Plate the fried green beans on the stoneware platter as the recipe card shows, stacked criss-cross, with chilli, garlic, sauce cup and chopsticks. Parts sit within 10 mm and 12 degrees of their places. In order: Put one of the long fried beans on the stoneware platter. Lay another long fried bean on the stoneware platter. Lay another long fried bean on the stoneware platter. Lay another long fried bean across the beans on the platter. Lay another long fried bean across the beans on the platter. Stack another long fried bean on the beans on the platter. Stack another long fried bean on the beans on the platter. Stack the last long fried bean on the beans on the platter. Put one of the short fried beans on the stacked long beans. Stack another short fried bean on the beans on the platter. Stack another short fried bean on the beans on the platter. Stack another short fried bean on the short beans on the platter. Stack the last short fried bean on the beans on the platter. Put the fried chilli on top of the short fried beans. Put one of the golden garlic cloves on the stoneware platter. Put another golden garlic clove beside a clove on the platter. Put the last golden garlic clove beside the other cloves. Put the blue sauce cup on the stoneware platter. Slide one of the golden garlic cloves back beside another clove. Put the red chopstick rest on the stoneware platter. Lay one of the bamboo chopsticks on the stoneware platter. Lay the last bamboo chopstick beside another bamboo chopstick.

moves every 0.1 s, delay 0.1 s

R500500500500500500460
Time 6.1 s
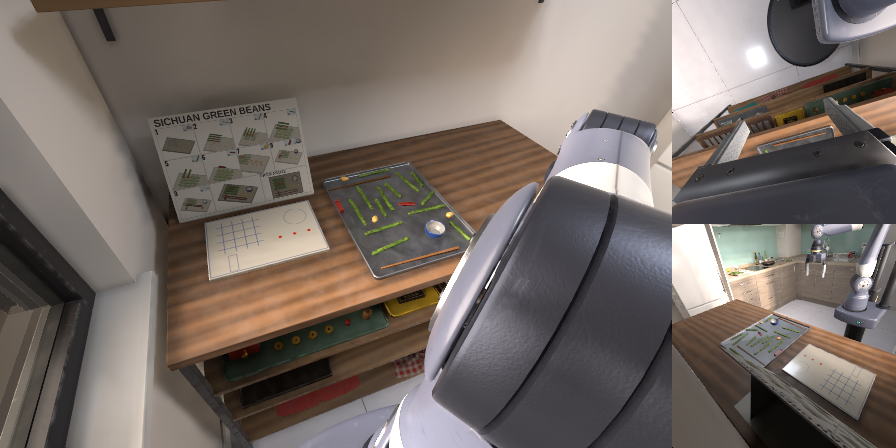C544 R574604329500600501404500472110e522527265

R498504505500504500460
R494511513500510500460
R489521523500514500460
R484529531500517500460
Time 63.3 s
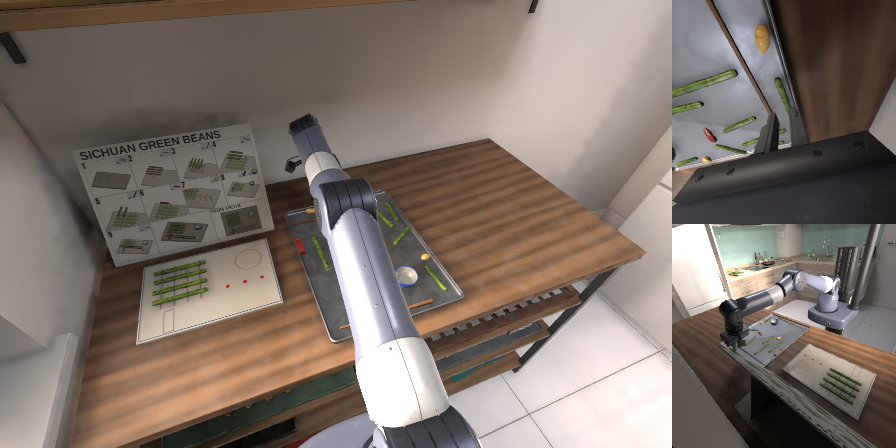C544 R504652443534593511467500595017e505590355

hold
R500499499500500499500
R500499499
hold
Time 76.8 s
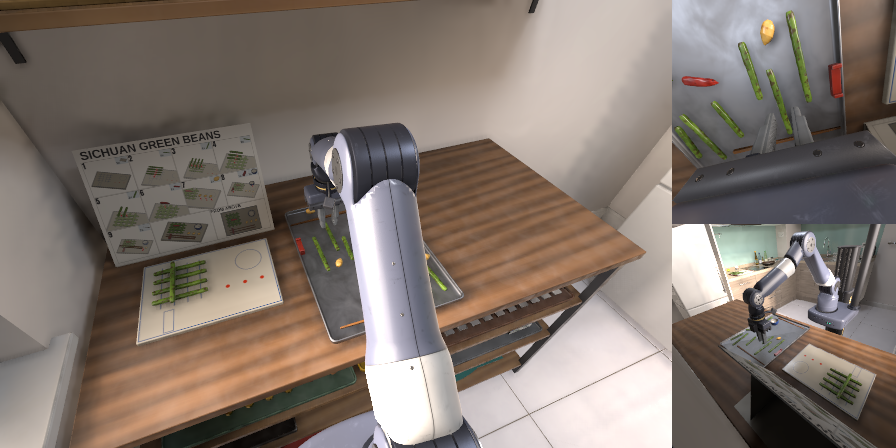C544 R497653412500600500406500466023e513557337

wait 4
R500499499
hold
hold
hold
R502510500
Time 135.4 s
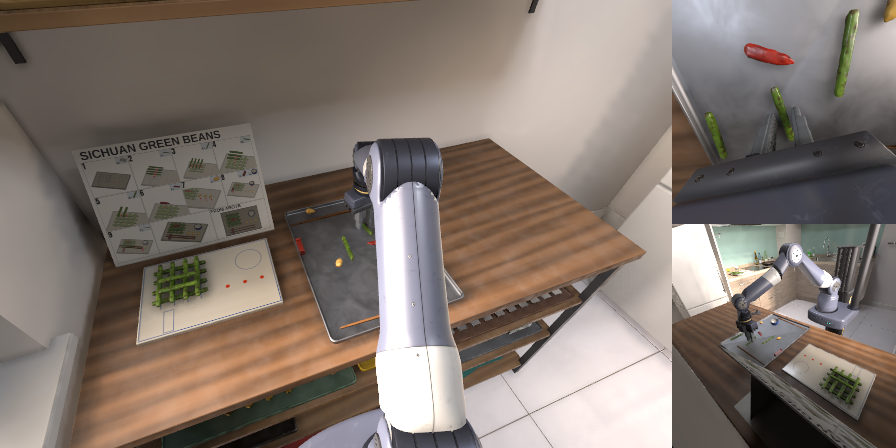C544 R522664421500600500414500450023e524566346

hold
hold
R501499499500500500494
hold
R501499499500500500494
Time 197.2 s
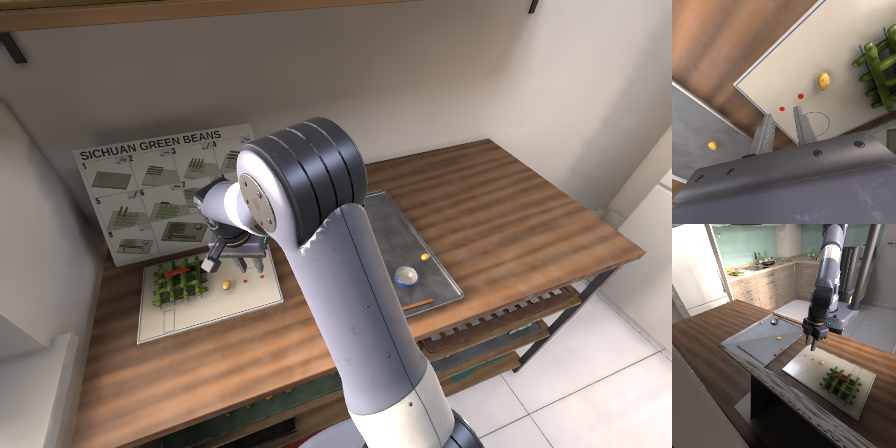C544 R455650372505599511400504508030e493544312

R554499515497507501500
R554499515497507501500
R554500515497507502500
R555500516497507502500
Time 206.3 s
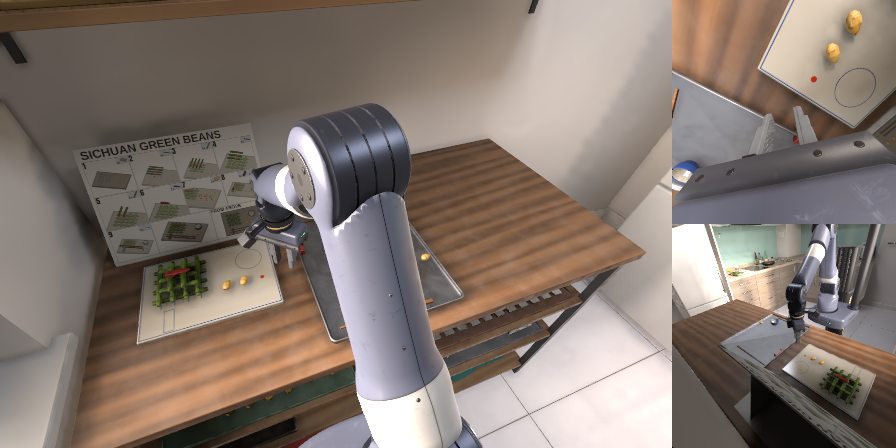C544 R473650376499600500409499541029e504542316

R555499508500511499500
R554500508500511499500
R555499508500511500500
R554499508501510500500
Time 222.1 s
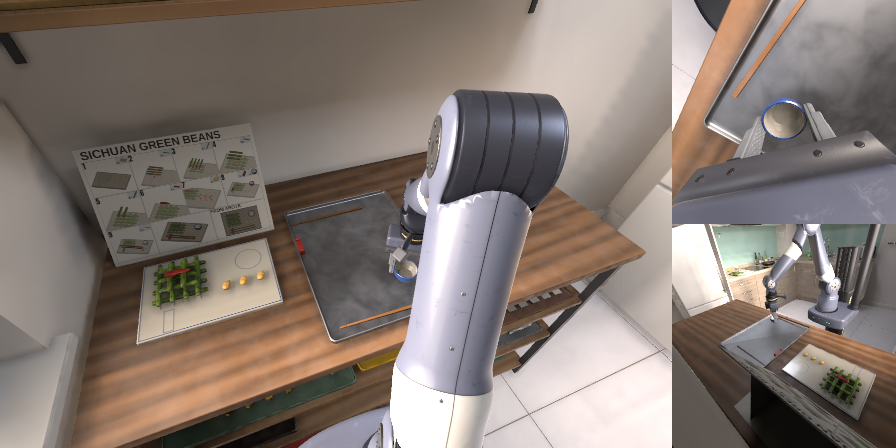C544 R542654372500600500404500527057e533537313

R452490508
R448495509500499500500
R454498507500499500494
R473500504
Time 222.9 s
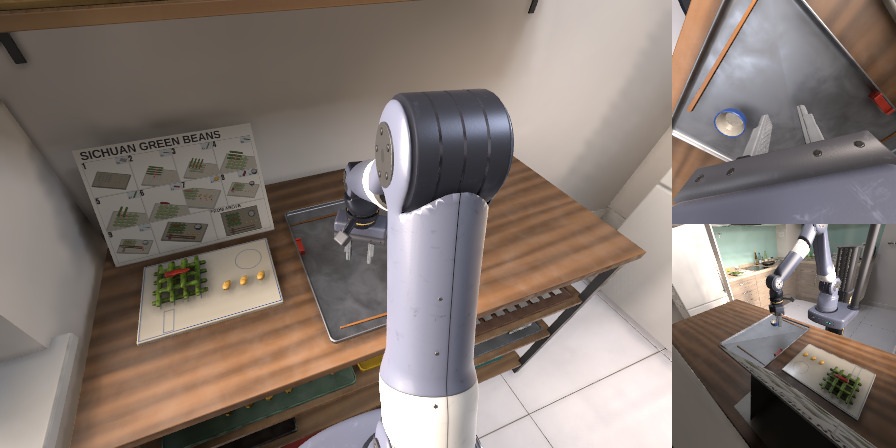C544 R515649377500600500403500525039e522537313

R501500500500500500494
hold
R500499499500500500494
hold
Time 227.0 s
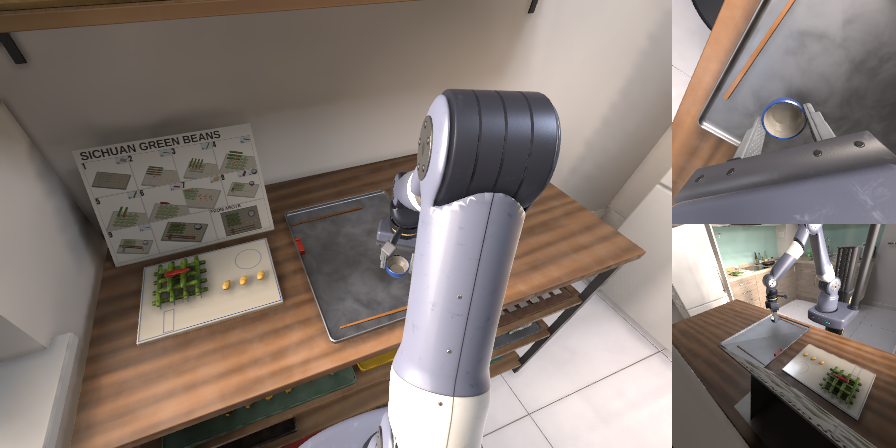C544 R536652373500600500403500526056e530536312

R450495508
R449498508500499500500
R449500508
R450500508500499501500
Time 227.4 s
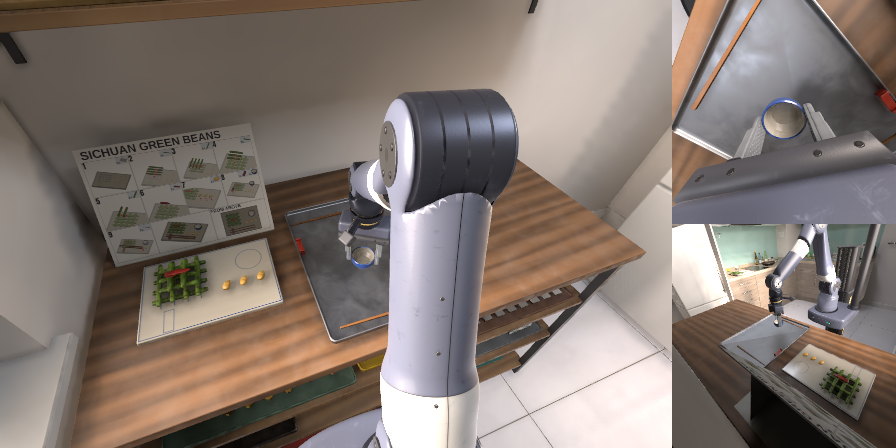C544 R514649377501600500403501525056e522537313

R450500508
R450500508
R449500508500499500500
R450500508
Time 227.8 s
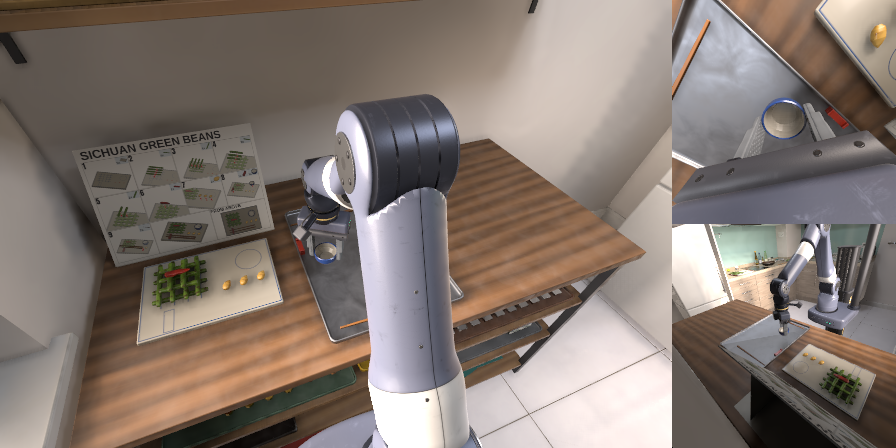C544 R492649381501600500403501524056e512540317

R449500508501499501500
R450500508501499501500
R451500508
R450501508500499500500
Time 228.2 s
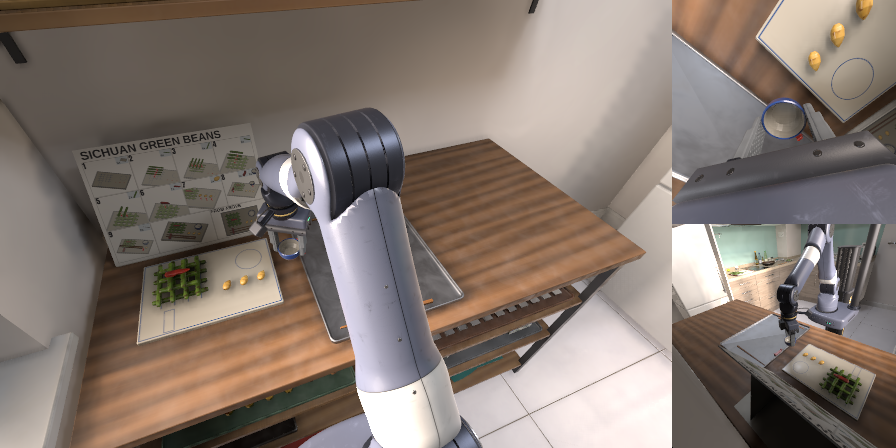C544 R470649385501600500403501522056e502546322

R452502507
R458504506500499501500
R469507505
R479508503
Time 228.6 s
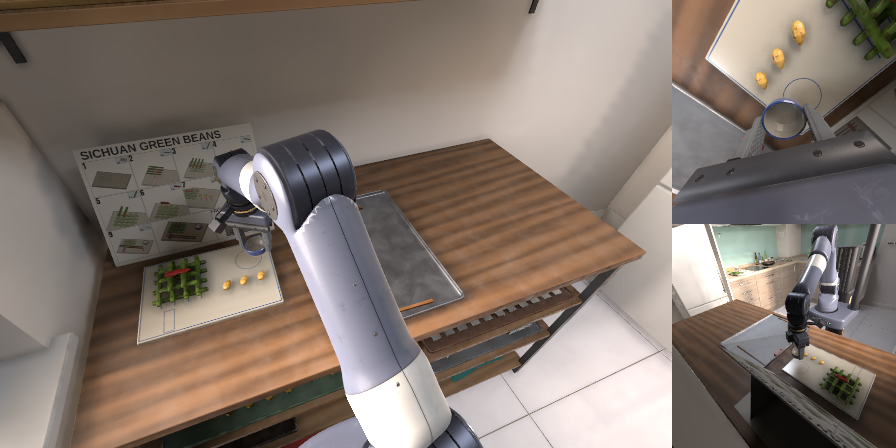C544 R449650389501600500402501521056e491555326

R489504501
R497500500
hold
hold
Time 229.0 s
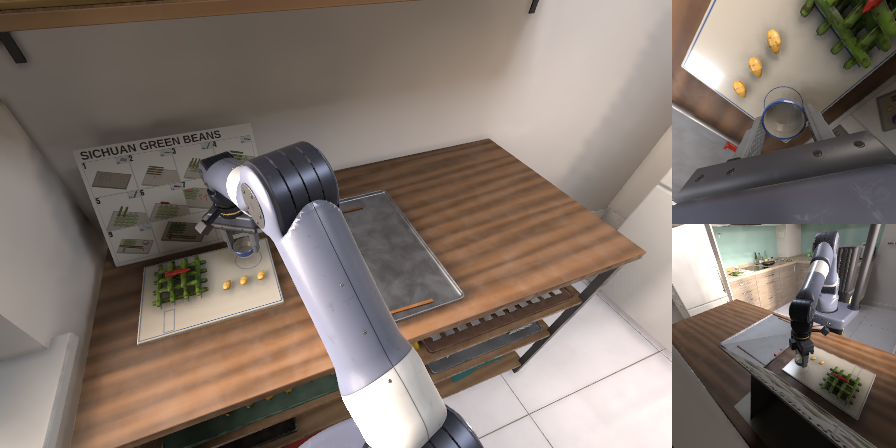C544 R443653390500600500402500521056e487559328

hold
hold
R502499499
R503499499
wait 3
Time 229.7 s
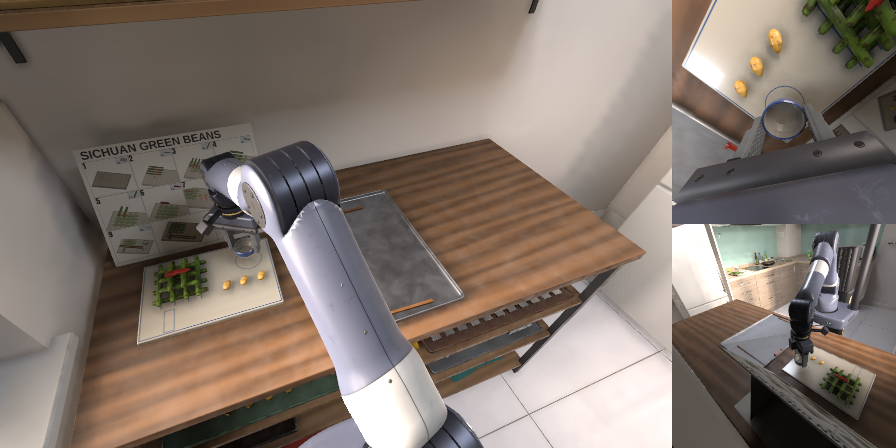C544 R443653390500600500402500521056e487559328

R501506500500499500500
R501513500
R501513500
R501509499501500500500
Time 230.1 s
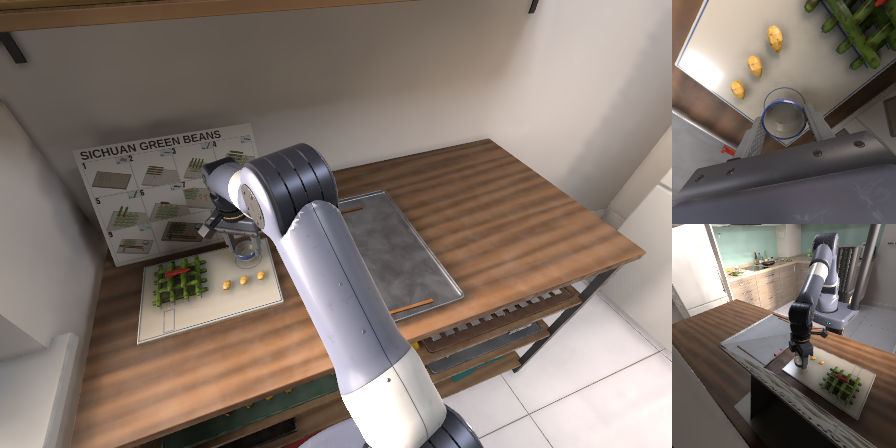C544 R443657390500600500402500520056e487560329

R501506499
R501505499
hold
hold
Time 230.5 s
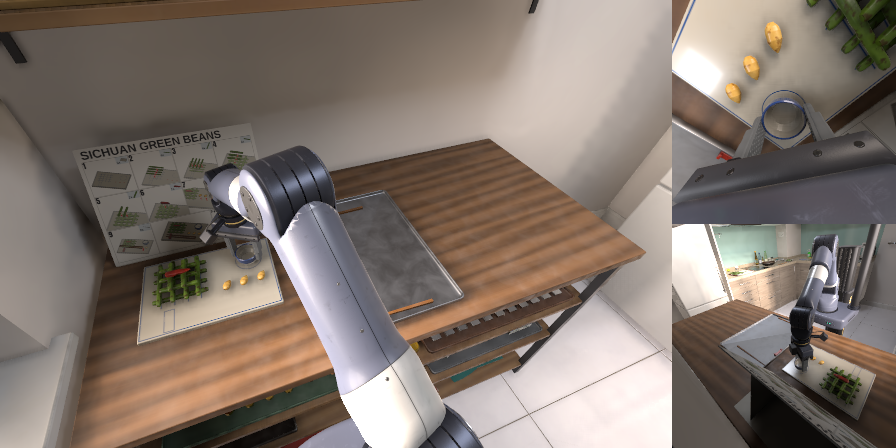C544 R443660390500600500402500520056e486561329

hold
R501499500500500500510
R501499500500500500509
hold
hold
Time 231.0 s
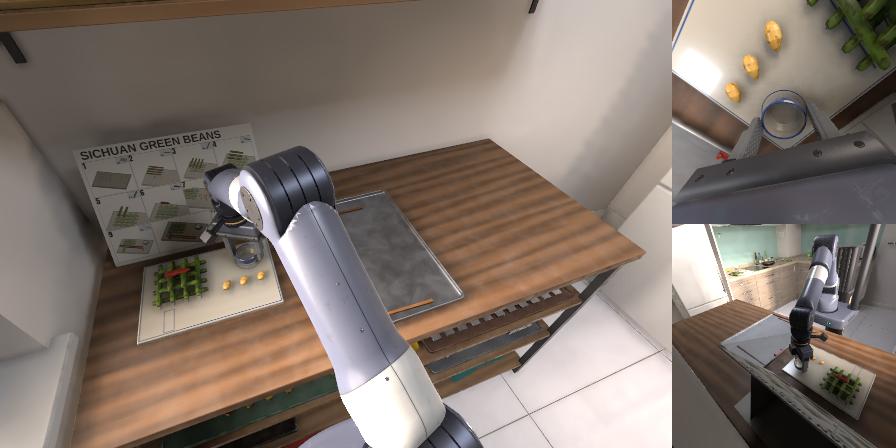C544 R443660390501600500402500520065e486561330

R501499499
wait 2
R501485499
R500473497500500501460
R496473483500501501460
R493483467500502500460
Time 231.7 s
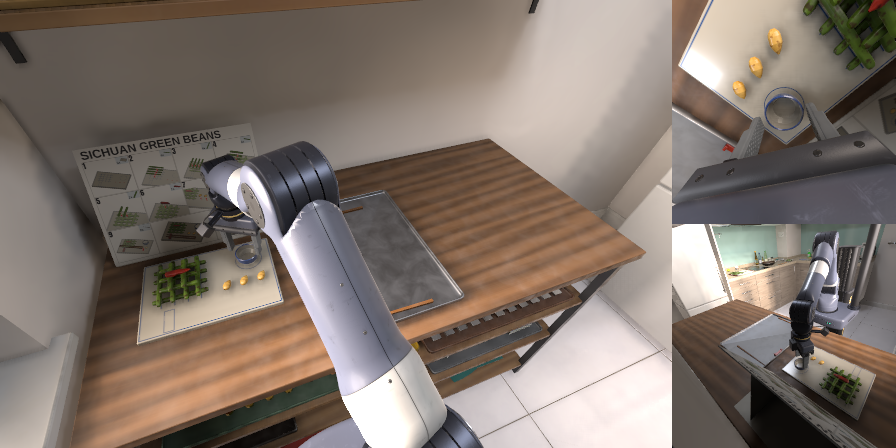C544 R443653389500600500402500520058e487559328

R490492458500503500460
R489499457500503500463
R492506465500502500500
R495509476500502500500
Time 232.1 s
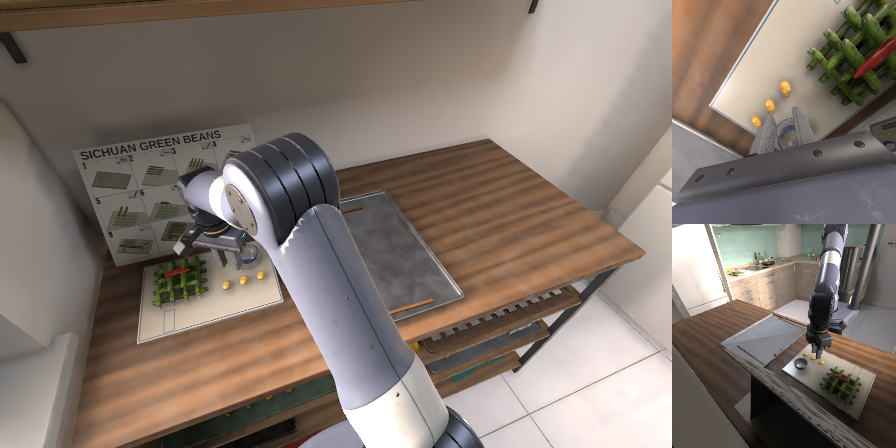C544 R438651372500600501403500524022e487551318

R498506488
R500501496
hold
hold
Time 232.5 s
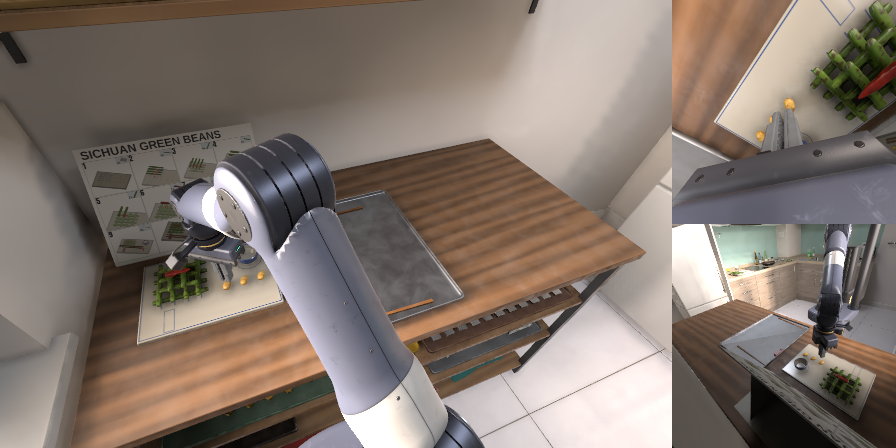C544 R437653367500600501403500526005e486550315

R500506499499499501500
R500512499
R500512499
R501510499
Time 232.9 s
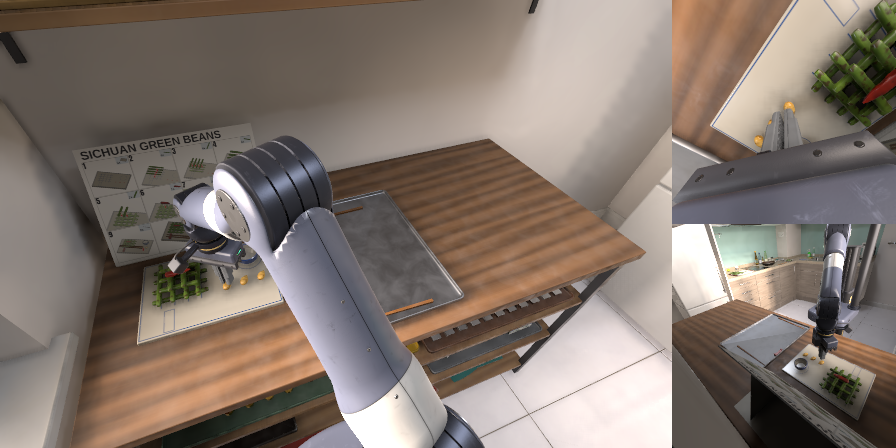C544 R436656367499600500403499525005e485551316

R501509499500499500500
R501507499
hold
hold
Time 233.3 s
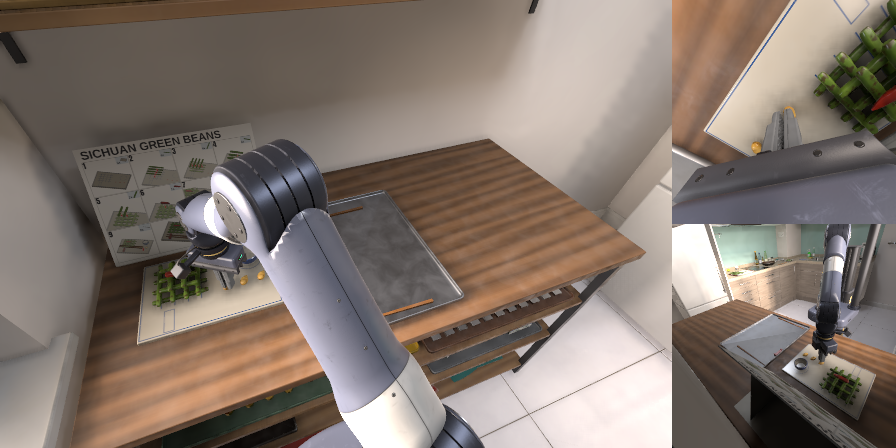C544 R436660367499600500403499524005e483552318

R500501499
R498501500500501499500
R495500500
R493500501
R491499502
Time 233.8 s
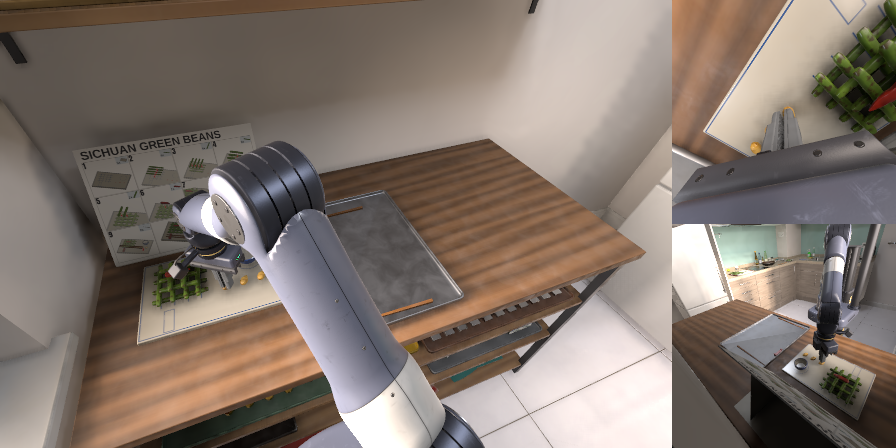C544 R435660367500600500403500525005e482553318

R490499502
R490500502
R491501502
R491502502
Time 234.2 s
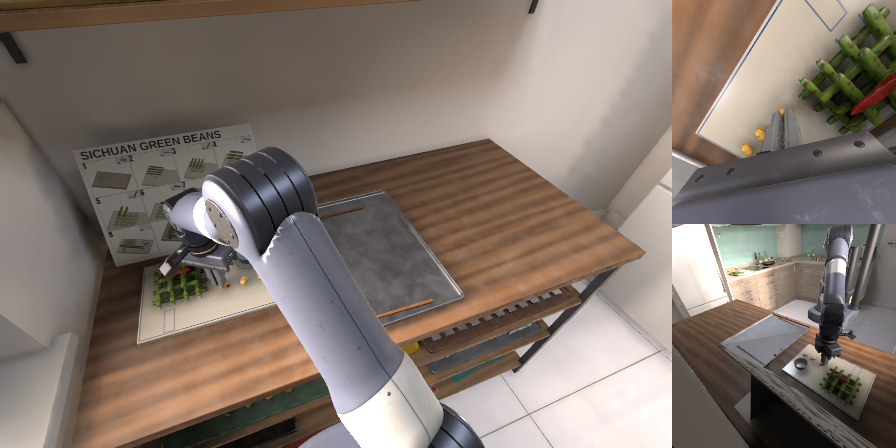C544 R431659368500600500403501525005e480555318

R493503502
R496503501
R496503501
R497502501
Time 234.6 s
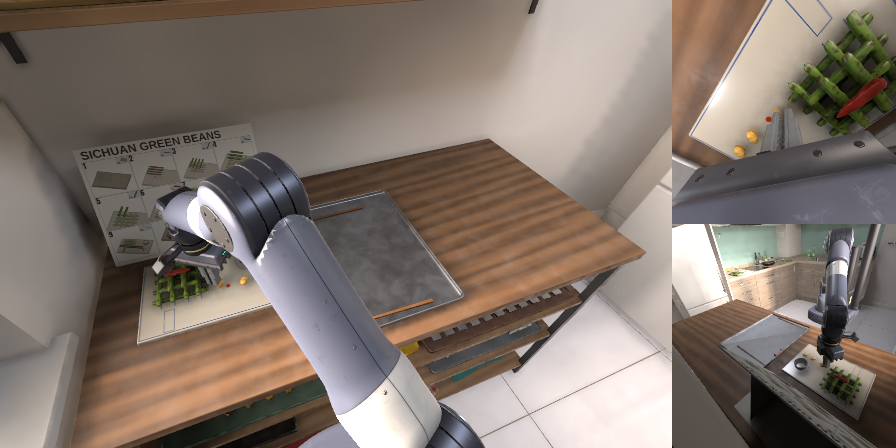C544 R427659369500600500403501525005e478557319

R499499501
R501494500
R503488500500500501521
R507485499
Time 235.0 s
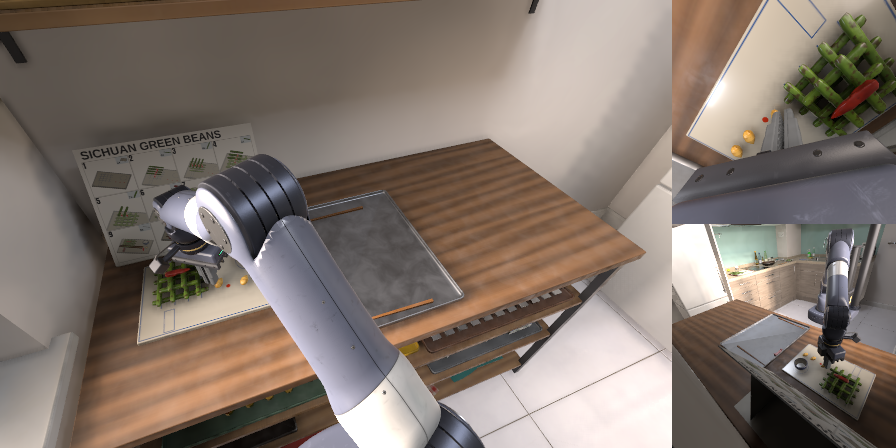C544 R426658369501600500403501525005e478557319

R509486498
R506491498
R503496499
hold
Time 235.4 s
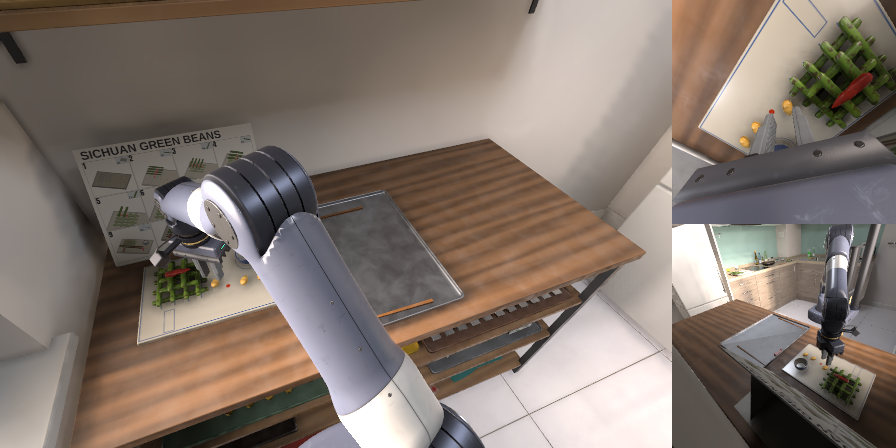C544 R428653369500600500403500525026e481554317

hold
hold
R500508501501505500500
R499517503501510500500
R499519502500508500500
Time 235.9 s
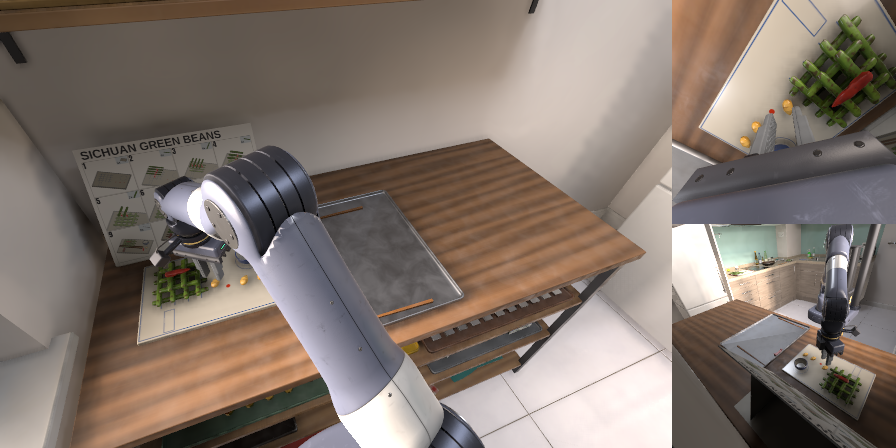C544 R428654369500600500404500527026e480555318

R500515500
R501511499
R501507499
R501503500
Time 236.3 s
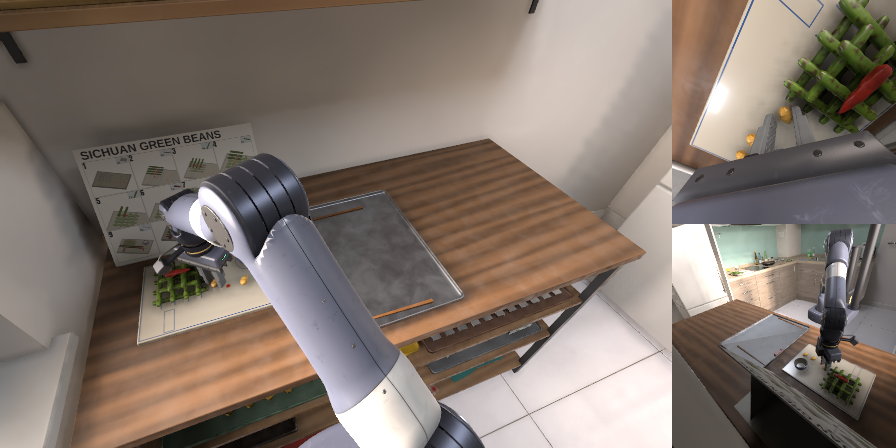C544 R428662370500600500406500534026e478558320

hold
hold
R502499499500500500494
hold
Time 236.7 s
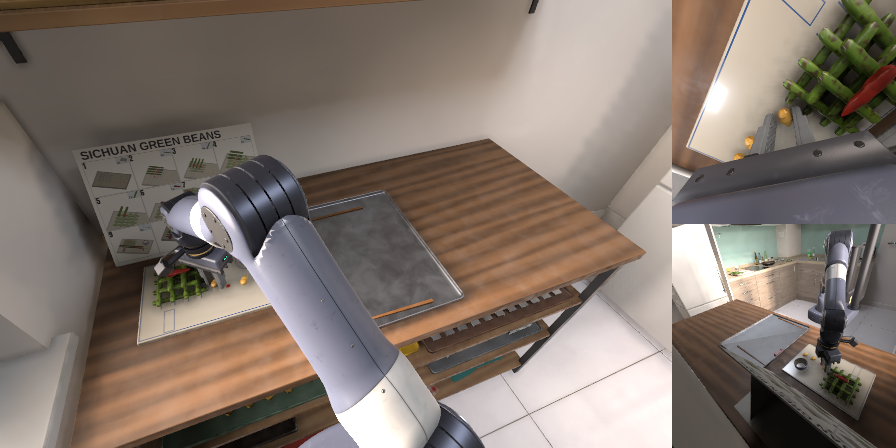C544 R428663370500600500406500534026e478559320

R501499499500500500494
hold
R501499500500500500494
hold
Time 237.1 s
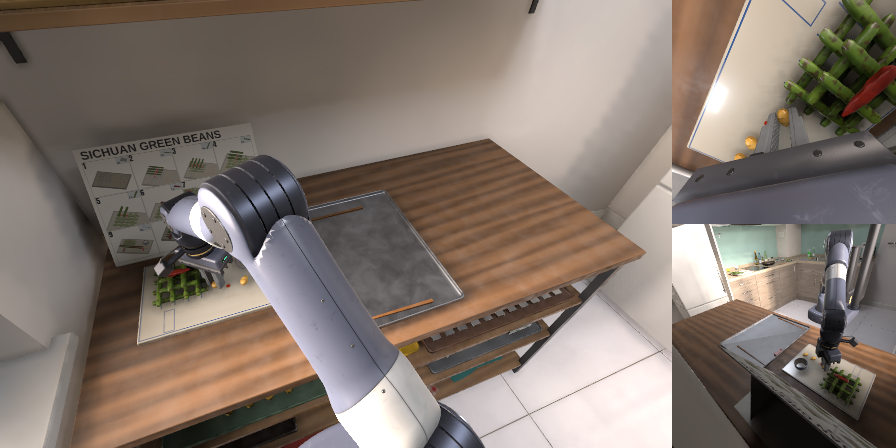C544 R428663370500600500406500534017e478559320

R501499500500500500494
R501499499
hold
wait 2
R502496500
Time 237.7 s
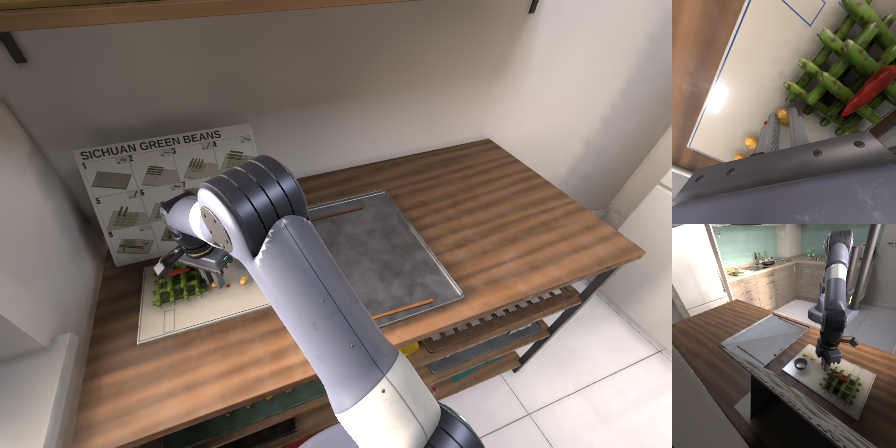C544 R428663370500600500406500534016e478559320

R503492500
R507491498500496501500
R513493497500493501500
R517497497500491500500
